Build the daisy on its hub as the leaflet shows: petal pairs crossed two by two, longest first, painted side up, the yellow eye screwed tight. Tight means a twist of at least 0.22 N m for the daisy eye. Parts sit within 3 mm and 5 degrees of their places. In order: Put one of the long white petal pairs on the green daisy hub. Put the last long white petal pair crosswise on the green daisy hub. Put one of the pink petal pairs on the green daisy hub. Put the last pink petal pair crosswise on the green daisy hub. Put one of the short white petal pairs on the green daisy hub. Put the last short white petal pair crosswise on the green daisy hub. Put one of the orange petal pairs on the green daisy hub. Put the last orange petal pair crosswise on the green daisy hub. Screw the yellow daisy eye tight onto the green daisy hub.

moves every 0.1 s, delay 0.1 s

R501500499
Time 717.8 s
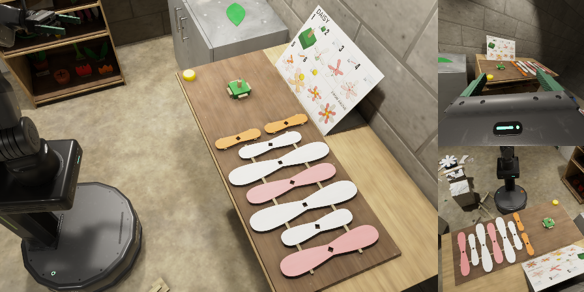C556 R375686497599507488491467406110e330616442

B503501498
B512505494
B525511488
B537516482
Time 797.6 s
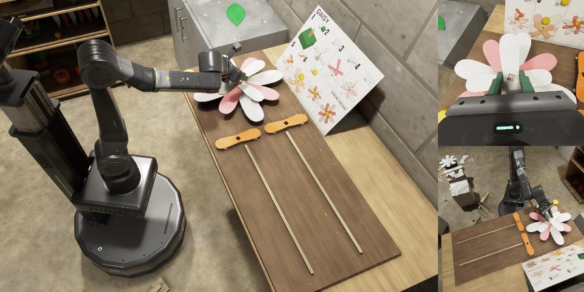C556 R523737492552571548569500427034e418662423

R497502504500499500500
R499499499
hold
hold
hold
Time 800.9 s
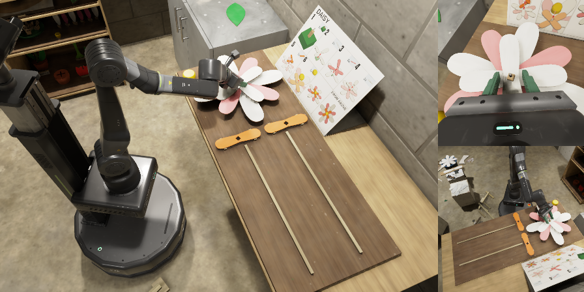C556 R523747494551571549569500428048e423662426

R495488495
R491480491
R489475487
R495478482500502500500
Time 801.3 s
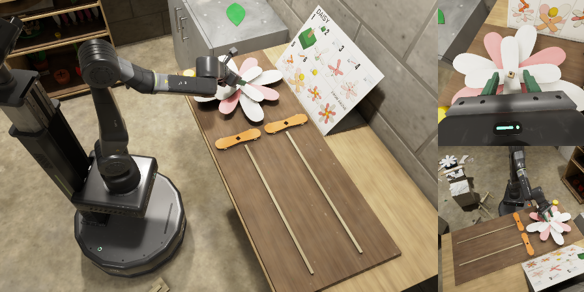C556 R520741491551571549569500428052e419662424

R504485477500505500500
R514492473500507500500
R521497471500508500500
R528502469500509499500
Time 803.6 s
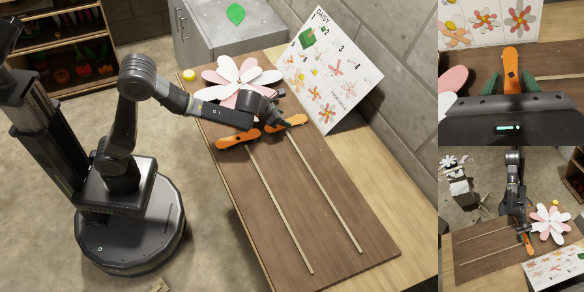C556 R563751448566570526536500407052e444669418

hold
R502506502
R505512503500500499500
R507515503
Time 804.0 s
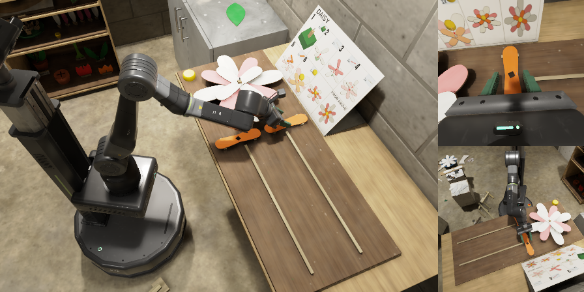C556 R564752449566570526536500407052e445669418

R506512503
R505509502
R502504501
R500501500
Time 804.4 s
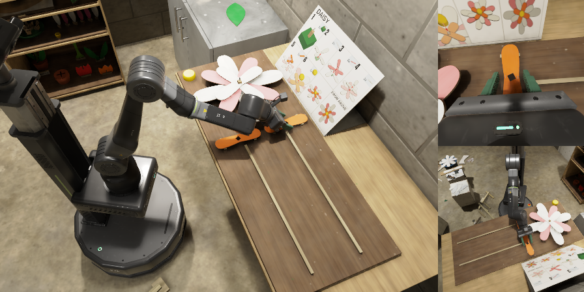C556 R567758450567570526536500407052e450671419

hold
hold
R500499500500500500460
R499499500500500500460
R499499499500500500460
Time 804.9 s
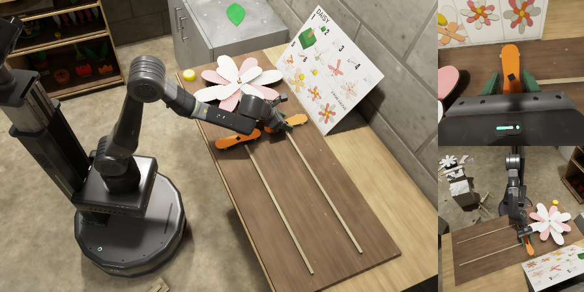C556 R567758450567570526536500407052e450671419

R499499499
R499499500500500500464
R499499500
hold
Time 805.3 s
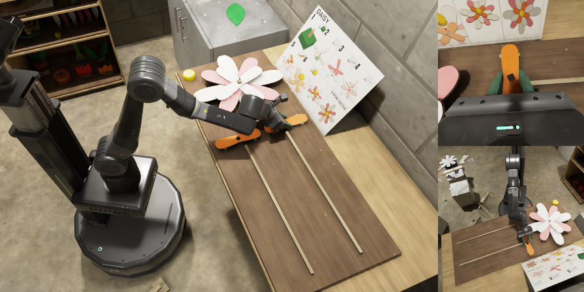C556 R567758450567570526536500407034e450671419

hold
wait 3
R499493500
R499485499
R498477493503501497500
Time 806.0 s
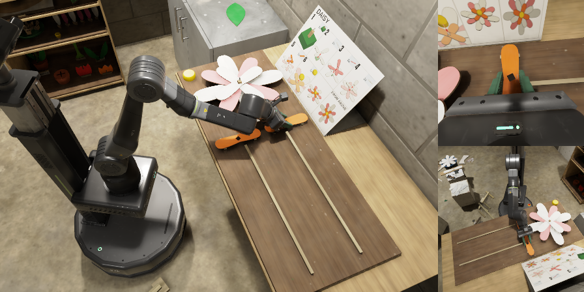C556 R567756450567570526536500407034e450671419

R496473488507502495500
R489474493507504492500
R483477501505508490500
R475484512501512490500
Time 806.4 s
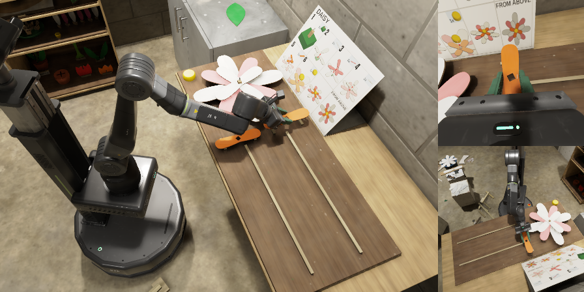C556 R564746447573562528532505406034e443668418

R469490522497514490500
R465492530495514491500
R463492534495514492500
R463491536497513496500
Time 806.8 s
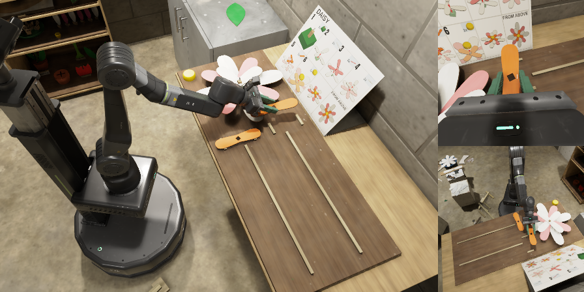C556 R551741457585551511514498401034e430664424

R464490537499511500500
R465490539501508504500
R467491541502505507500
R469493542502503510500
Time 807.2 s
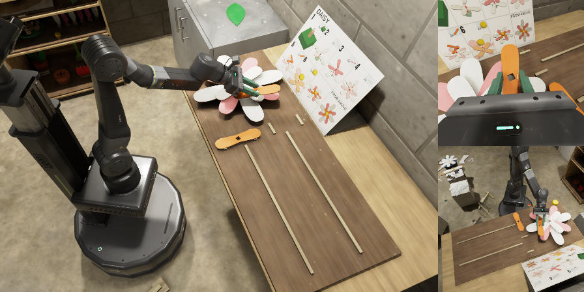C556 R536737474585552498499497400034e421663430

R471496541503501512500
R475503537502500513500
R481509529501499513500
R489508517501499508500
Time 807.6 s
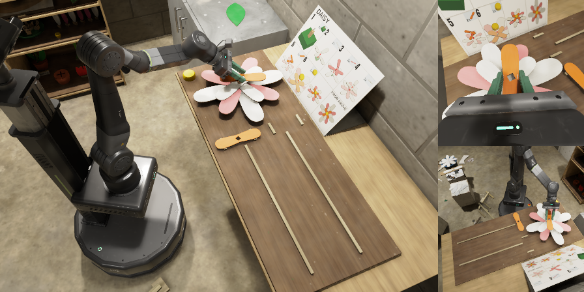C556 R524737490575566498498499400034e418663435

hold
hold
R500499498500500500500
hold
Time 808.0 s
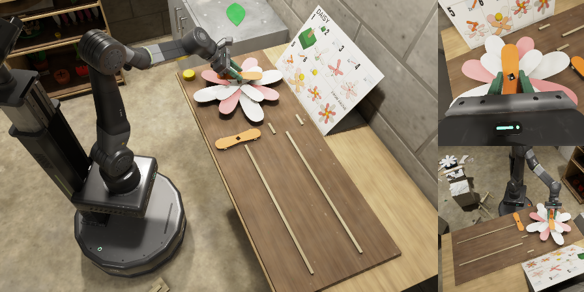C556 R523738493572570499499500400034e418663437

hold
R500500499
R501502498
R501504498
R500505499
R499505499
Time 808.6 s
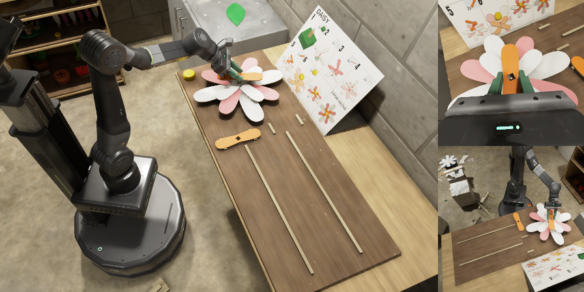C556 R523739493572570499499500400034e419663437

R500505499
R500505499
R500505499
R499504499
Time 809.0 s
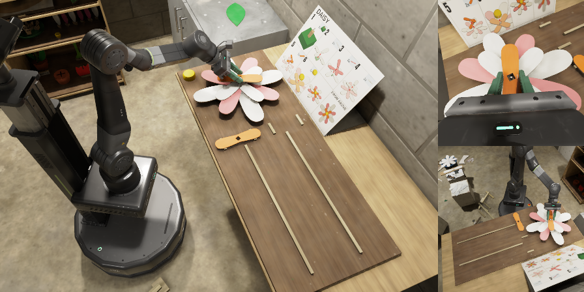C556 R523742493572570499499500400034e419663438

R499504499
R500505499
R500505499
R500505499
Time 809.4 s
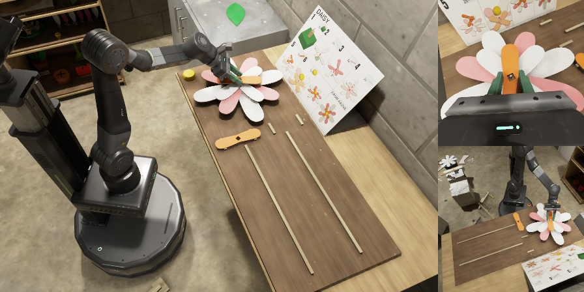C556 R523744493572570499499500400034e420664439

R500505499500500501515
R500503499500500500514
hold
hold
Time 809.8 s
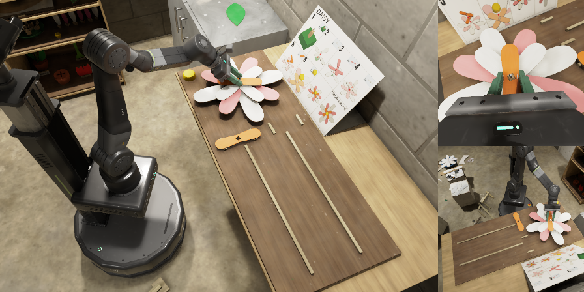C556 R523746493571570499499500400034e421664439

hold
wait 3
R500499498
hold
hold
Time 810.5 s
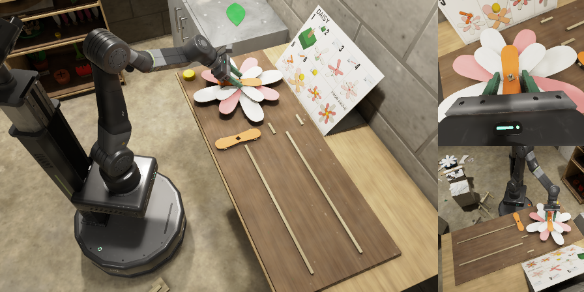C556 R523746493572570499499500400048e421664439

hold
R497494499500500500504
R494488499
R488480499
R484476498
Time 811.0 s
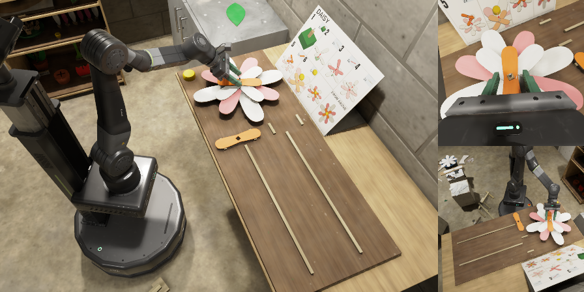C556 R522743492572570499499500400052e419663438

R485479490498499494500
R490488480496498488500
R495497471495497486500
R500502465496496486500
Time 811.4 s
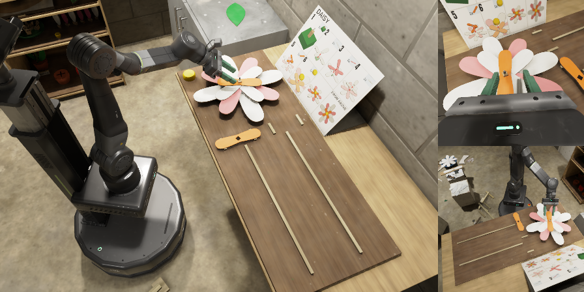C556 R516736487579561498501496400052e413661431

R504506459497494488500
R505509456498493492500
R506510453500492497500
R507509452501491501500
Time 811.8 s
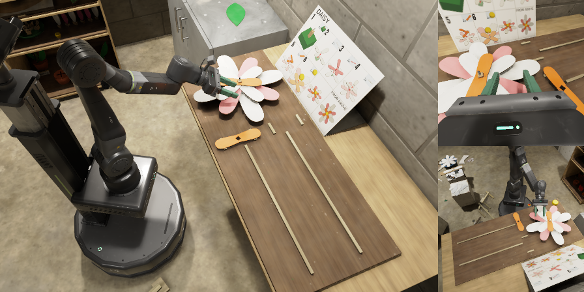C556 R518739470587549503508491401052e408660423

R506509451503491506500
R504509454505492510500
R502508462505493510500
R500507471504494508500
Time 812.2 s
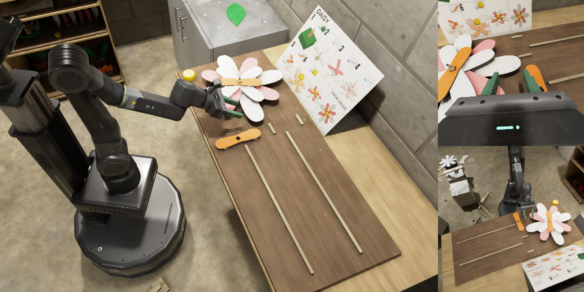C556 R520742450581557517521499402052e401660418

R499508475504495507500
R498510474502494508500
R496512471499493510500
R494513471495493511500
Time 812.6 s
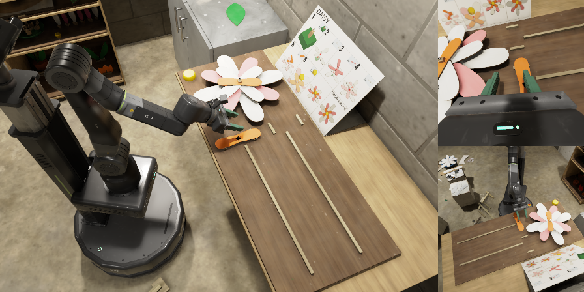C556 R519746438572565526530505405052e400660418

R493512476491494510500
R495508485492497507500
hold
R499501499499500501500
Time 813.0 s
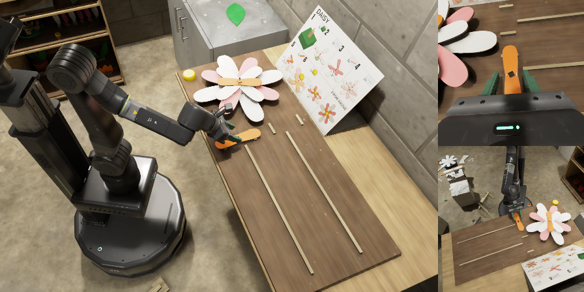C556 R517750430561575524536500407052e403660418

hold
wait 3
R500500501
hold
hold
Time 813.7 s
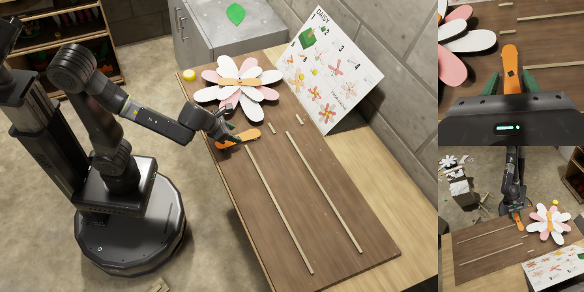C556 R517751430561575524536500407052e403660418

R501500500
R503506502
R505512503
R507515503
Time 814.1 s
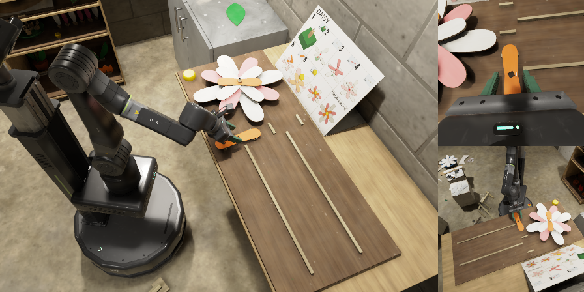C556 R518752430561575524536500407052e404660417

R507514502
R505510502
R503506502
hold
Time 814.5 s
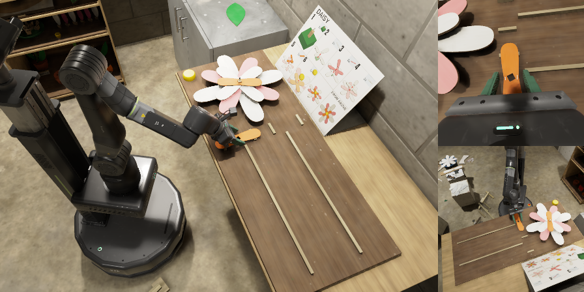C556 R520757431561576524536500407052e410660417

hold
hold
R499500500500500500460
R499500500500500500460
R500500500500500500460
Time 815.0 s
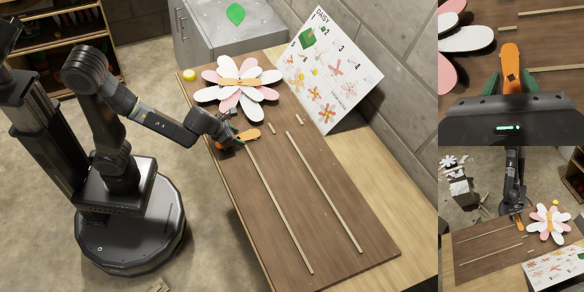C556 R521758432561575524536500407049e411660417

R500500500500500500462
hold
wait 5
R500493500
R500485499500499500500
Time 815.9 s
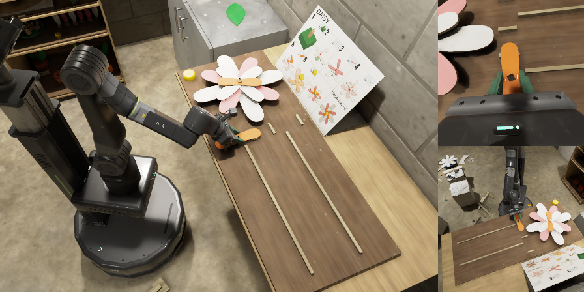C556 R521758432561575524536500407034e411660417

R500479495499496500500
R501476493499492500500
R501476501499487501500
R502477514499483501500
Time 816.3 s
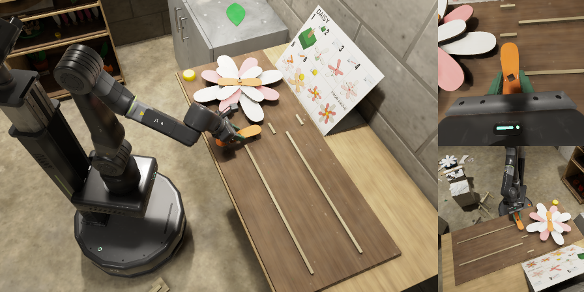C556 R521750430560576527541499409034e407660417

R503479525500481500500
R503481533501481500500
R502483539501481500500
R502485543501481500500
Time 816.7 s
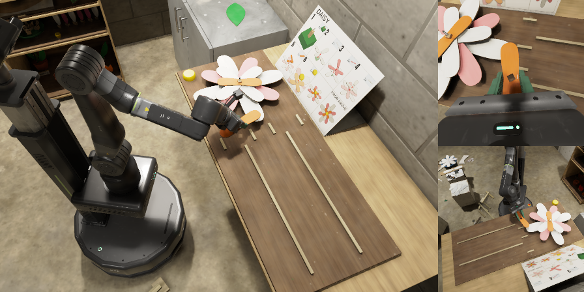C556 R522741439550576540564499423034e409660417

R502488546502481500500
R502490548502480500500
R501492550501480500500
R500495550501481500500
